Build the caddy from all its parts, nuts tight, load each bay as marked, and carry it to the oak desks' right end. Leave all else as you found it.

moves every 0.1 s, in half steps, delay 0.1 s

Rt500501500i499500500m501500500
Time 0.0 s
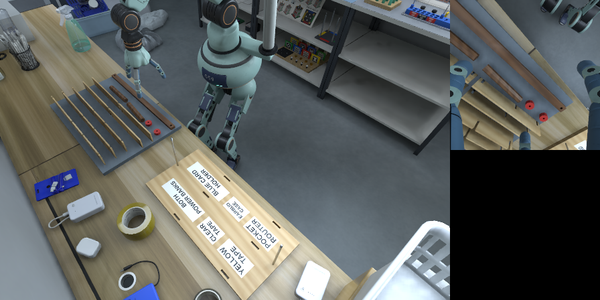C551 R422665472500600500586500448142t500418647i571541647m429541647e472545516

R496498498500506500500t500512500i490494500m510494500
R488498494498518500500
R478496488496532500500t500510499i491495499m509495499
R470494484494542500500t500507499i491495499m509495499
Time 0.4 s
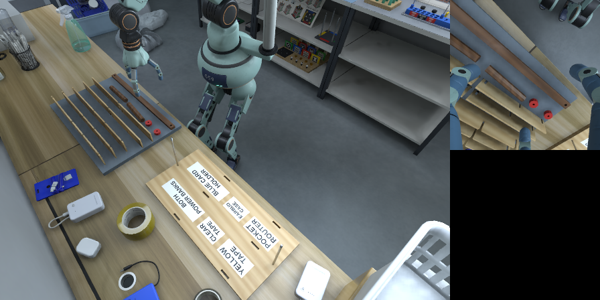C551 R419664470500600498576499435122t500431647i560534647m441534647e470545516

R460494482494554500500t500506500i490495500m510495500
R454492478494562498500t500505500i490494500m510494500
R446492472492566498500t500506500i489494500m511494500
R436496468492566500500t500507500i490494500m510494500
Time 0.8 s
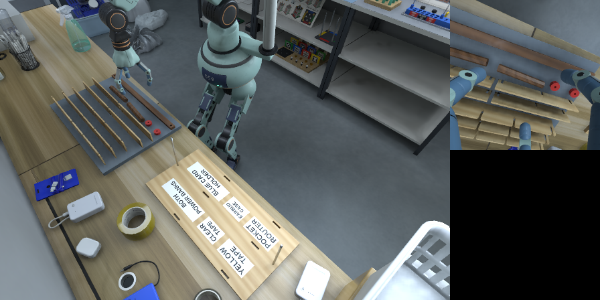C551 R410663466499600494544495410101t500437647i549528647m451528647e466548513

R426500462492566500500t500508500i490494500m510494500
R418508458492564500500t500508500i490494500m510494500
R422520460492566500500t500509500i490494500m510494500
R432532466492568500500t500509500i490494500m510494500
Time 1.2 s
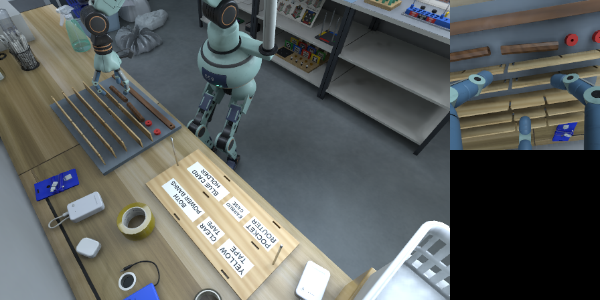C551 R392665456496599490490489401072t500449647i535521647m465521647e456556508

R442538470492568502500t500510500i490494500m510494500
R444540470492568502500t500512500i490494500m510494500
R448536472492562500500t500512500i496497500m504497500
R452532476492556500500t500512500i495497500m505497500
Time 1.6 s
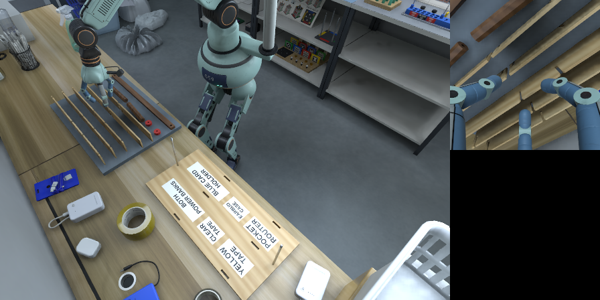C551 R380674450490599488445485418049t500463647i526515647m474515647e447565502

R462526480494546502500t500512500
R472520484496534502500t500507498i487493496m513493496
R484512490496520500500t500504500i499500500m501500500
R492506496498508500500t500510497i488493495m512493495
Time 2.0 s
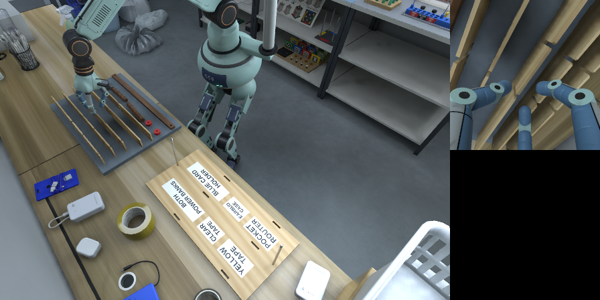C551 R374677447488598488428482432032t500473646i519511645m481511645e443571500

R498500500t500501501i505503502m495503502
hold
hold
R500508500
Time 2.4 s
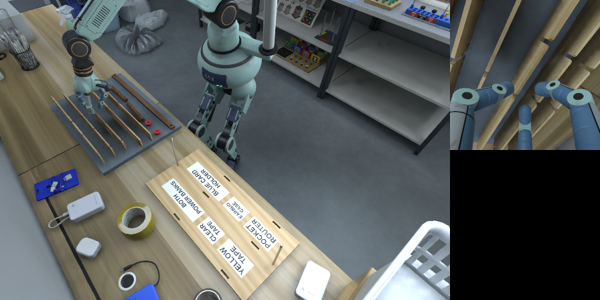C551 R374677448487598488428482432036t500474646i522513647m478513647e443571499

R500522502
R502532502
R502536502
R502532502500502502500
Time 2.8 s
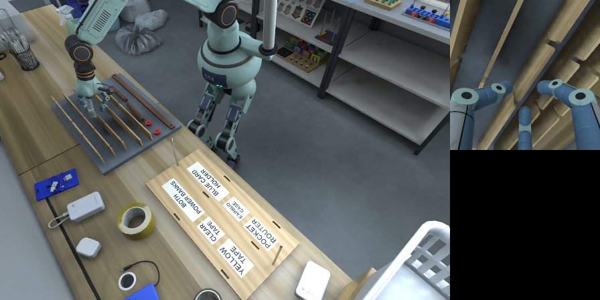C551 R374684448487598488428482432037t500473646i523514647m477513647e442574498

R504530504
R504520504
hold
R500500500
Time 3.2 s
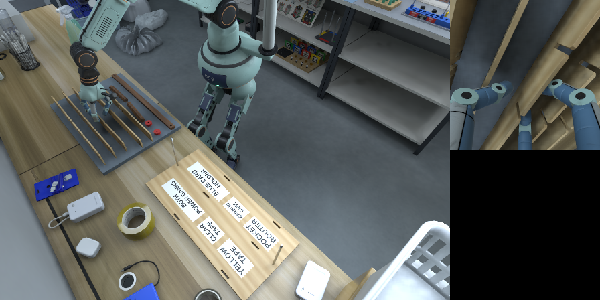C551 R375688448486598488428482433038t500473646i523514647m477513647e441575498

hold
Rt500502500
Rt500514501i490494500m510494500
Rt500514501
Rt500516498
Rt500512497
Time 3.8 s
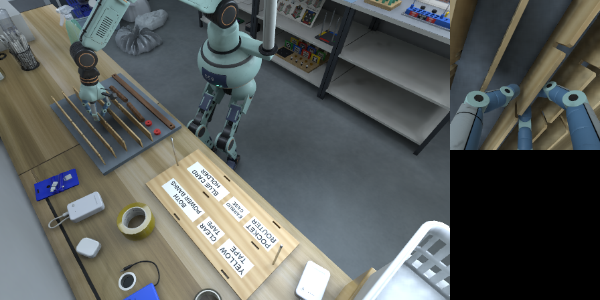C551 R375688448486598488428482433015t500488647i515509647m485509647e441575498

hold
Rt500511496m502498499
Rt500514494i498497498m503497498
Rt500516492i497495497m503495497
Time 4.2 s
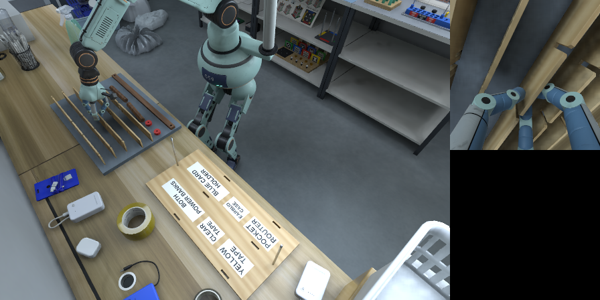C551 R375688448486598488428482433011t500495646i514511647m486511647e441575498

Rt500516491i496492497m503492497
Rt500515491i496488496m504488496
Rt500513490i496485495m504485495
hold
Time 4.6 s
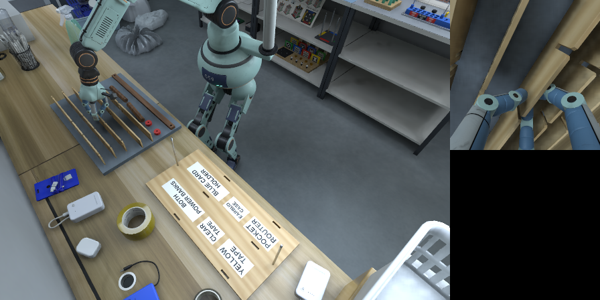C551 R375688448486598488428482433010t500494645i514510647m486510647e441575498

hold
R500490500
R500474500
R502460500
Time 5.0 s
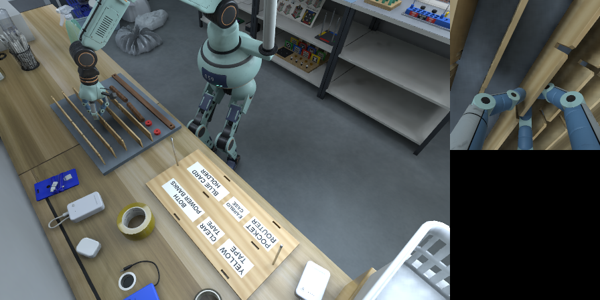C551 R375684448486598488428482433010t500493645i514509647m486509647e442574498

R506452498
R522450492500498500500
R540450484500496500500
R558448478502494500500
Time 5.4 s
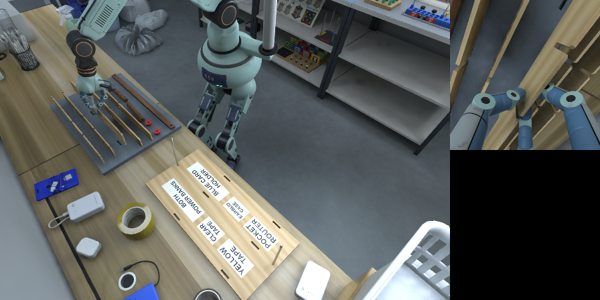C551 R380675447486598487429481432010t500493645i514509646m486509647e447567500

R568444474502494500500
R568450474500496500500
R564462476500496498500
R556478480
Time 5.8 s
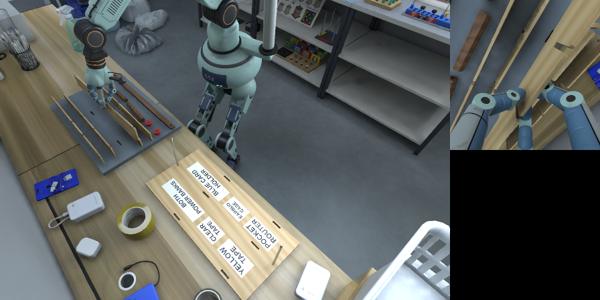C551 R394664441487598488432482429010t500493645i514509646m486509647e457559501

R544490482
R528498488
hold
hold
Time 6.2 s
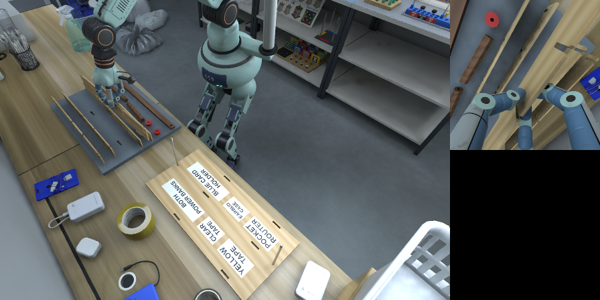C551 R400663439487598488432482429010t500493645i514509646m486509647e460557501

hold
B501501499
B503505497
B506509494
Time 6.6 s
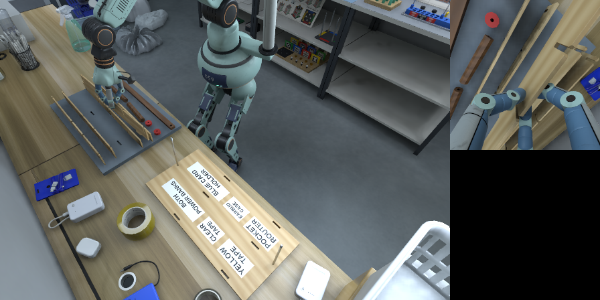C551 R400663438487598488432482429010t500493645i514509646m486509647e460557501

B510514491
B513519487
B516523485
B518526482
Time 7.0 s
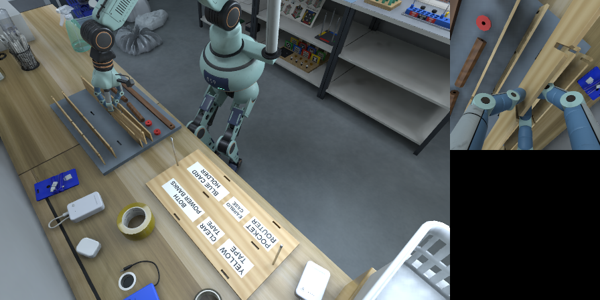C551 R400663433487598488429482432010t500493645i514509646m486509647e463557493

B521529480
B523531478
B524533477
B525535476
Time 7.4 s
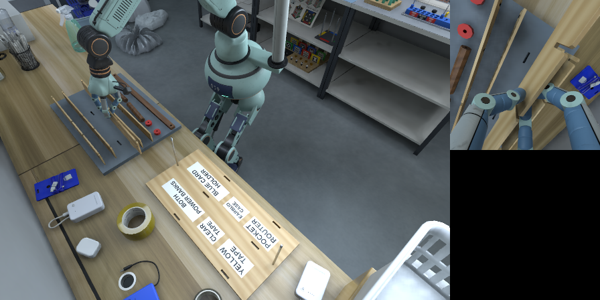C551 R400663424486598489425482436010t500493645i514509646m486509647e466557480

B526537475
B526537475
B526537475
B526536475
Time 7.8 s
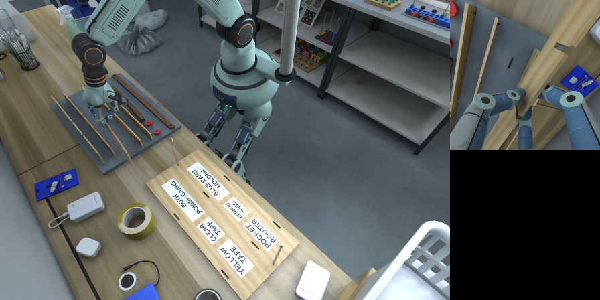C551 R399663414485598490420482442010t500493645i514509646m486509647e469557465

B525535476
B524533477
B522531478
B520528481
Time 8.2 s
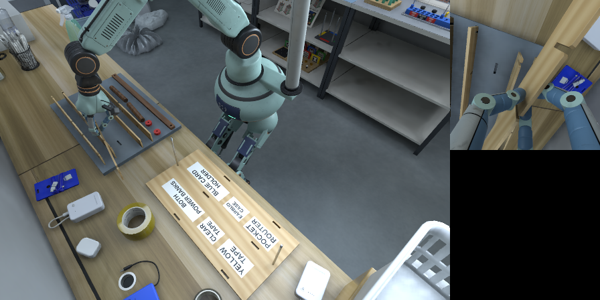C551 R397663404485598491416482448010t500493645i514509646m486509647e470557450

B517525484
B515521486
B512516488
R500498502 B509512491
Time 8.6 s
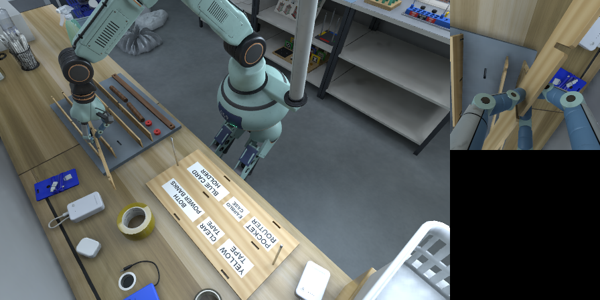C551 R395663398484598492414482452010t500493645i514509646m486509647e471557440

B505508495
hold
hold
hold
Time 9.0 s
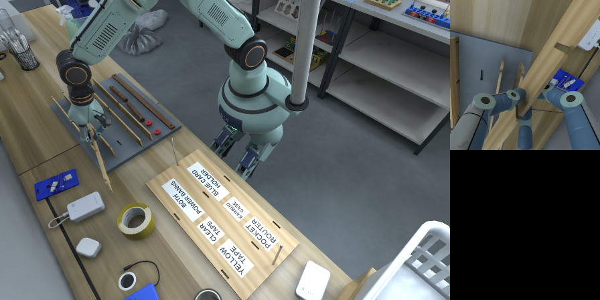C551 R395663397484598492414482453010t500493645i514509646m486509647e471557439

hold
hold
R514500488
R530500476500498500500
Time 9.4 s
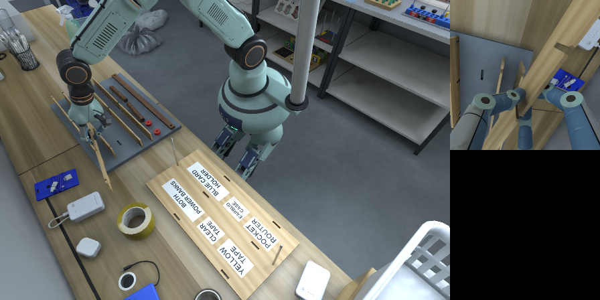C551 R396663396484598492414482453010t500493645i514509646m486509647e471557438

R548500462500496500500
R562500450500496500500
R574498440500494500500
R582498434500494500500
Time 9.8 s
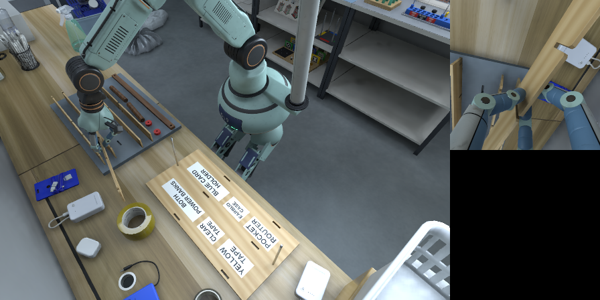C551 R411663384484598492416482449010t500493645i514508646m486509647e477554436

R586500430500494500500
R586500430500494500500
R586500428500494500500
R586500428500494498500
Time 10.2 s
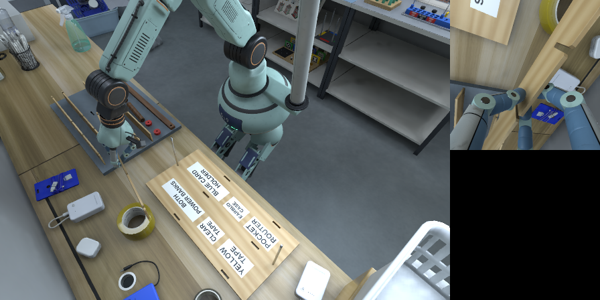C551 R430663368484598491418482446010t500493645i514509646m486509647e484553431

R586502430498494498500
R586504430498494500500
R586508432500494500500
R586516430500494498500
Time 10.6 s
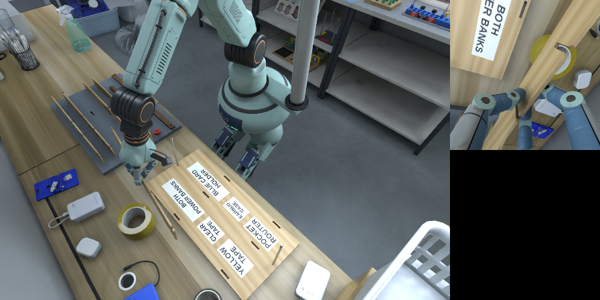C551 R446664355484598491420482443010t500493645i514509646m486509647e490554425

R582524432500494498500
R582532432500492500500
R580542434498492500500
R574548438498492500500
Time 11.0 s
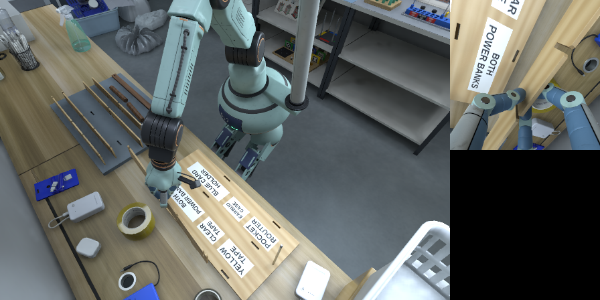C551 R464671340485598490423482438010t500493645i514509646m486509647e494559415

R566550446500492500500
R556548456
R542540466498496498500
R528528476498496498500
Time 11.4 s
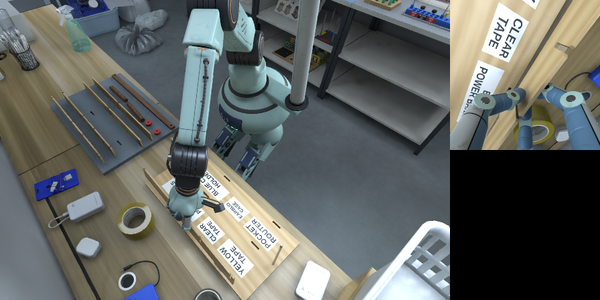C551 R477682329486598489426482435010t500493645i514508646m486509647e498567405

R516516488
hold
hold
hold
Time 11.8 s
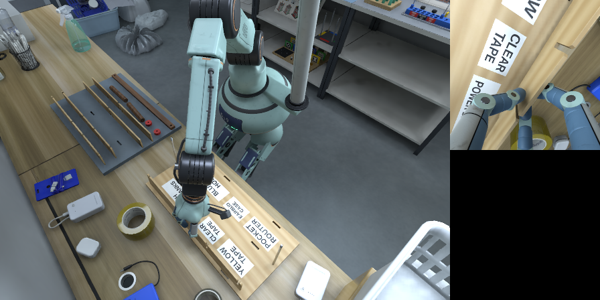C551 R478683328486598489426482435010t500493645i514508646m486509647e499568404

hold
R498504498502500498500
R496508498504500496500
R496510498
